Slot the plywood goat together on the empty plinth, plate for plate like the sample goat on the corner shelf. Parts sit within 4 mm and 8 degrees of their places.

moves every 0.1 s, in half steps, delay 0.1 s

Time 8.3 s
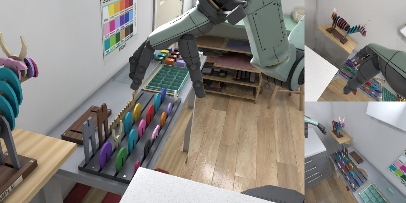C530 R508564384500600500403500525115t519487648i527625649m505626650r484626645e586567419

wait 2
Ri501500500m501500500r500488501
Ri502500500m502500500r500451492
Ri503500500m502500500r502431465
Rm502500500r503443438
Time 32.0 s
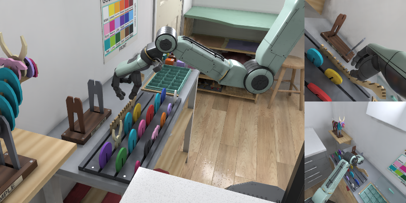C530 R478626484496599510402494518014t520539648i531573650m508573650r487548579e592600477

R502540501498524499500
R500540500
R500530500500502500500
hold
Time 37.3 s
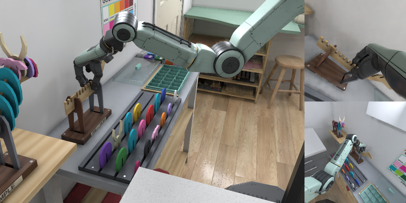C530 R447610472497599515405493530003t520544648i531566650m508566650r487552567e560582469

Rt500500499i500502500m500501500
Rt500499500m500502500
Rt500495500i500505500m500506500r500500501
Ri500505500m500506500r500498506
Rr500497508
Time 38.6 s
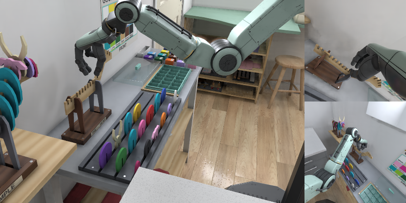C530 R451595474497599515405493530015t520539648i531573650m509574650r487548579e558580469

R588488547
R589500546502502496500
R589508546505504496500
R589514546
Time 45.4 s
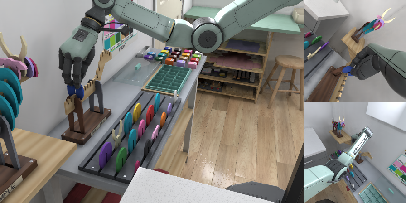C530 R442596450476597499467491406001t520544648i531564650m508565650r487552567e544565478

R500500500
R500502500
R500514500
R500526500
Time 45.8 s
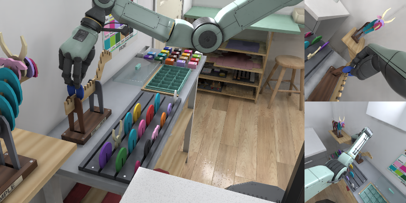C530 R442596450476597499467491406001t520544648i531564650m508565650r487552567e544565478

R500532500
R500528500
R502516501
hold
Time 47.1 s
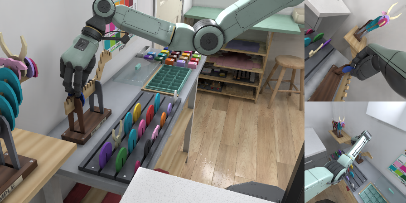C530 R442602450476597499467491406005t519542648i531566650m508566650r487552567e545566478

Rt500495500i500506500m500506500r500498503
Ri500507500m500506500r500497507
Rt500498500r500497508
R500496500t500501500r500499507
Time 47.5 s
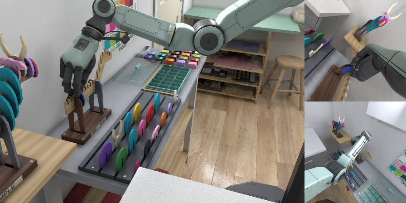C530 R442602450476597499467491406015t519537648i531571650m508572650r487550571e545566478

R500474500t500502500r500500505
R505454503500502500500
R524462515500510500500r500500502
R544480529498516499500
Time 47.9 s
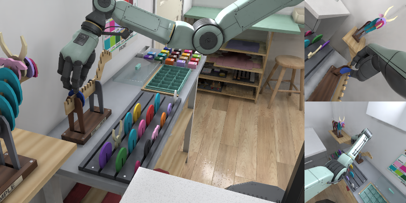C530 R442597450476597499466491406015t519539648i531573650m508573650r487549578e544566478

R558492536499522497500
R565500540499532497500
R567506541499536497500
R568510542497536496500
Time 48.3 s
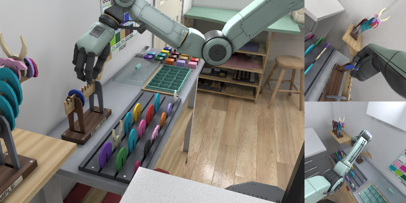C530 R454594458477597503450490414015t519539648i531573650m508573650r487549579e556578480

R568512544498538495500
R568512544500538496500
R568512544500538496500
R568514544499538497500
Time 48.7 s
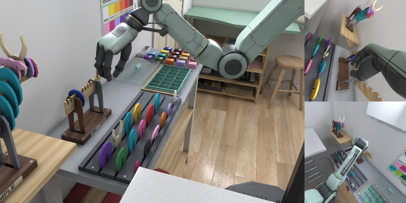C530 R467596466480598507430490430015t519539648i531573650m508573650r487549579e571590481

R568516542499538497500
R568518542500538496500
R566518543500536496500
R566518543500536496500
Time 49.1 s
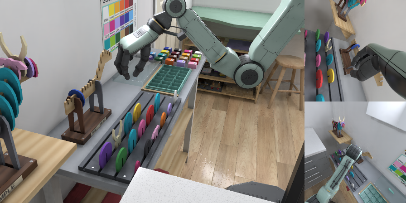C530 R485599477484598511411491456015t519539648i531573650m508573650r487549579e586598481

R566520543500538496500
R566522543499538497500
R566522543499538497500
R566524543500538496500
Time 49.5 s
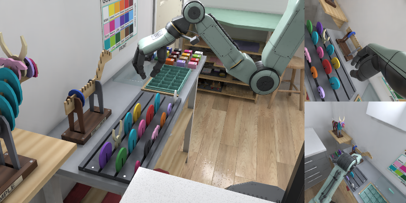C530 R498603485489598513402492480015t519539648i531573650m508573650r487549579e601602480

R564528542500538496500
R562532541500538496500
R562536541500538496500
R559544539499538497500
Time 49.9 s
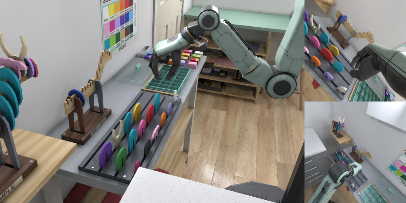C530 R512609494495599514401494509015t519539648i531573650m508573650r487549579e616605478

R549558532501530498500
R530576520501518498500
R512578508
R504564502
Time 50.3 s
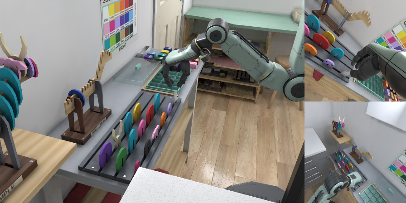C530 R525622502500599514406496534015t519539648i531573650m508573650r487549579e630605475

R503540499
R501516498
hold
hold
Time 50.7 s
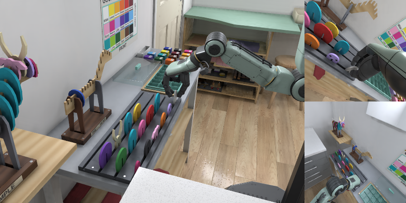C530 R525632503501599514406496535015t519539648i531573650m508573650r487549579e634605475

Ri500498500m500498500
Rt500504501i500494500m500494500
hold
Rt500505500i500494500m500494500
Rt500507500i500494500m500494500
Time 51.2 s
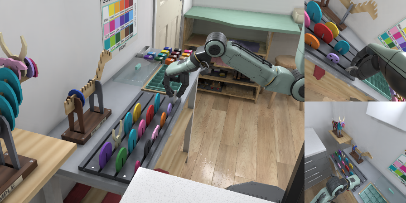C530 R525632503501599514406496534008t519542649i531569650m508568650r487549579e635605475

Ri500494499
Rt501504498i499498498m500498498
Rt501508496i498497498m499497497r500500498
R500498500t501512495i498496498m499495497r500500496
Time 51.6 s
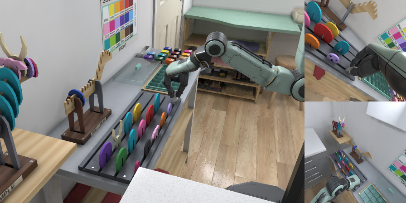C530 R525632503501599514406496534002t519543650i531565650m509565651r487549579e635605475

R498478499
R496452498500498500500r500500497
R483432489500486500500r500500497
R467422476500472500500r500500497
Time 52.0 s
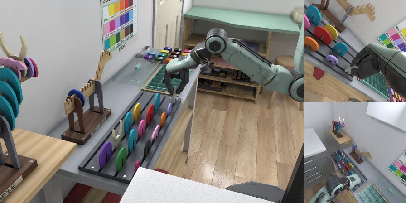C530 R525626502500599514406495534001t519545648i530565650m508565650r487549575e632605475

R452424466501466498500r500501497
R442432459501462498500r500501497
R436440454498462499500
R433448452498462499500t501510497r500501497
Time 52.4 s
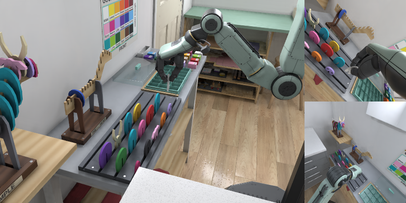C530 R515610495497599515401496510001t519545648i530565650m508565650r487550571e616605478

R429454450498462499500
R428458447497462501500
R428460447499464502500r500501499
R426464446499464502500
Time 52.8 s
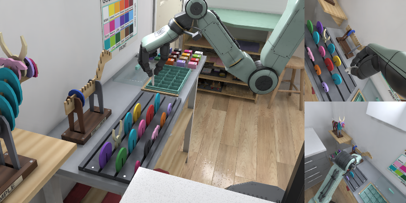C530 R499600484494599513402496481001t519545648i530565650m508565650r487551568e595601480

R425468446497462501500
R425470446497462501500
R425474446499462502500
R423476445499462502500
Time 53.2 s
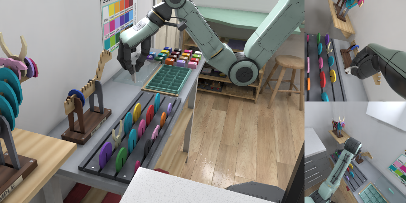C530 R483592472490599511412496454001t519545648i530565650m508565650r487552568e577593480

R423478445497464501500
R423480445499464502500
R421482444499464502500
R423486445497464501500
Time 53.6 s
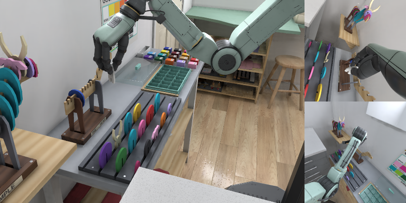C530 R468588461488599508426497433001t519545648i530565650m508565650r487552568e560582478

R427490449496466503500
R433494455498470504500
R442498459499474502500
R449504463499478502500
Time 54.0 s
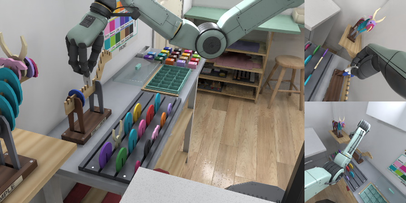C530 R451585449487599504447496415001t519545648i530565650m508565650r487552568e545566475

R454510467498482504500
R456512471498484504500
R470524480499490502500
R485538490
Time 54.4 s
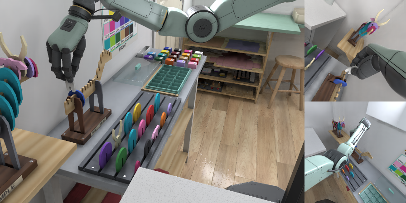C530 R438587440486599501463496407001t519545648i530565650m508565650r487552568e536553473

R495534497
R500514500499500502500
hold
R499500502
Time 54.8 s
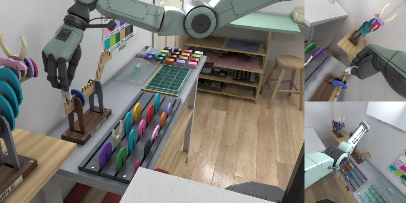C530 R436592438486599501465496406001t519545648i530565650m508565650r487552568e535551472

hold
hold
R500502500497496501500
R501504503494492504500
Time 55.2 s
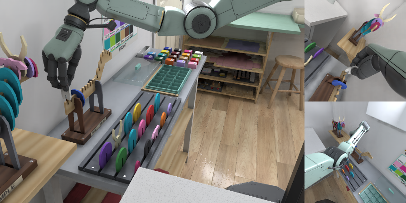C530 R436592439485599501465495406001t519545648i530565650m508565650r487552568e535551472

R501510503494494504500
R499518502
R500522500
R501524498
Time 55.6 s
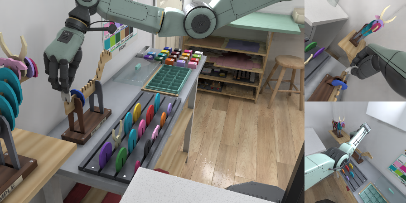C530 R436595439484599496469491405001t519545648i530565650m508565650r487552568e535552474

R500524500
R500522500
R502514501
R500506500
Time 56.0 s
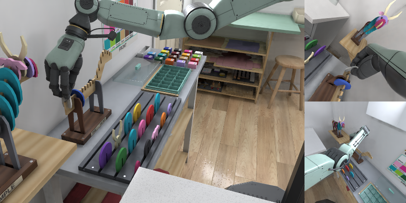C530 R436600439484599496469492405001t519545648i530565650m508565650r487552568e536552474

R500500500
hold
Rt500508498i500496499
Rt500503499i500498500m500498499
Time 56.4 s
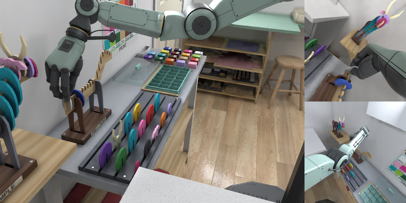C530 R436601439484599496469491405001t519545648i530565650m508565650r487552568e536553474

Rt500500499i499500500m500501500
Rt500499500i499501500
Rm500501500
Ri500502500m500501500
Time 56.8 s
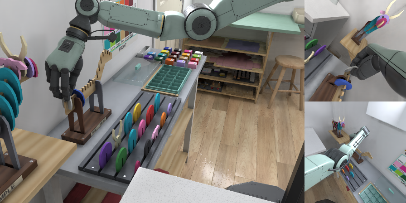C530 R436601439484599496469491405004t519543648i530566650m508566650r487552568e536553474

Rt500498500i500503500m500502500
Rt500495500i500506500m500506500r500499502
Rr500498506
Rt501498500i501503500r500497508
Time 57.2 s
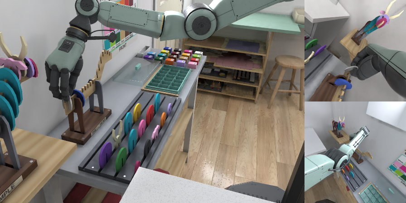C530 R436601439484599496469491405010t519541649i530570650m508569650r487551568e536553474

R500498500r500498508
R500480500r500499505
R500458500t500501500r500500503
R508448493500506500500r500500502
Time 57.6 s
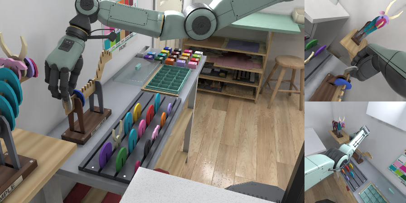C530 R436600439484599496469492405015t519538649i531573650m508573650r487548577e536553474

R520448483501514498500
R527472473503524499500
R529498470503532499500
R532514469501536498500
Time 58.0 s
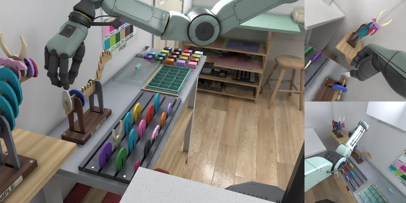C530 R440589436483599499459492409014t519539649i531573650m508573650r487548580e539558471

R529516470502536501500
R528518472503536499500
R529518470503536499500
R528520472502536501500
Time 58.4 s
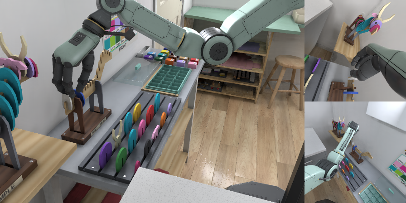C530 R446592429485599505435494424014t519539649i531573650m508573650r487548580e549571465

R528522472503536499500
R527522473503536499500
R526524475503536499500
R526526475504536500500
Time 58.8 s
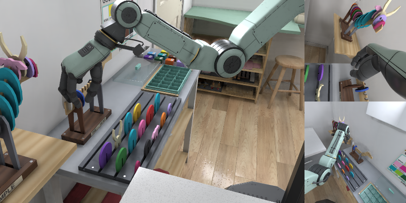C530 R452596424487599509418495443014t519539649i531573650m508573650r487548580e558578458

R524524474504534502500
R524528474503534499500
R523528476503536499500
R523530478503536499500
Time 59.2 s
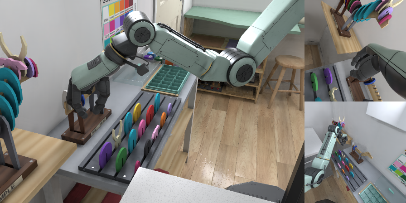C530 R458603418491598515404495471014t519539649i531573650m508573650r487548580e564582452

R521532477503536499500
R520534479503536499500
R518534482504536500500
R514536485504536500500
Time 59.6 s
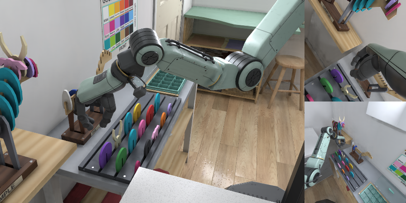C530 R463610413496598518400496499014t519539649i531573650m508573650r487548580e568582446

R512538486502536501500
R510540489502532501500
R508540493503530499500
R505540496501520498500
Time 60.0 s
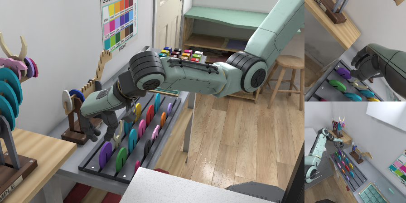C530 R466619410501598520404496526014t519539649i531573650m508573650r487548580e568579440

R499536497
R500524500
R502508501
hold
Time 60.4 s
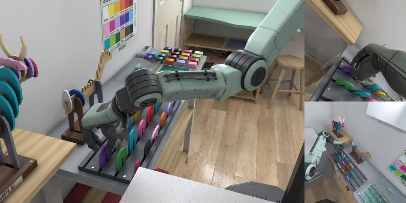C530 R467626410504598521406496535014t519539649i531573650m508573650r487548580e567578438

hold
Rt500501500i500498500m500498500
Rt500505500i500495500m500495500
Ri500494500m500494500
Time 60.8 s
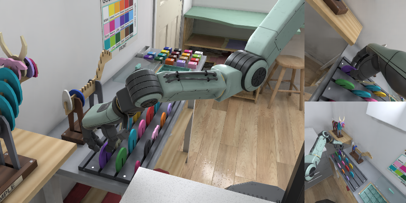C530 R467626410504598521406496535013t520540649i531572650m508572650r487548580e567578438

Rt500505500i500494500m500494500
R500500500t500505500i500494500m500494500
Rt500502499i499498499m500498499
Rt501506498i499498499m500498498r500500498
